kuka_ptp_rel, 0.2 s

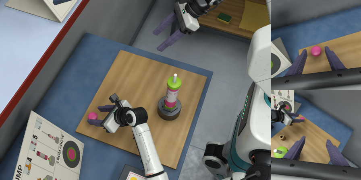R joints 139 53 -111 111 -74 63 28, 511 -160 321, 55 32 -77, 51 -86 0, 71. L joints 51 22 -47 92 -157 74 37, 671 105 72, 73 -13 -67, -18 -98 0, 61. Torso joints 294. Base. Camera 302 650 1239, 19 -52 -84, -93 -36 1

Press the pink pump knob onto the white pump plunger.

R: PTP_REL {A1 -3.47, A2 4.34, A3 1.51, A4 -2.19, A5 2.52, A6 -3.00, A7 -12.04}
L: PTP_REL {A1 0.02, A2 0.00, A3 0.02, A4 -0.21, A5 0.06, A6 -0.18, A7 -0.10}
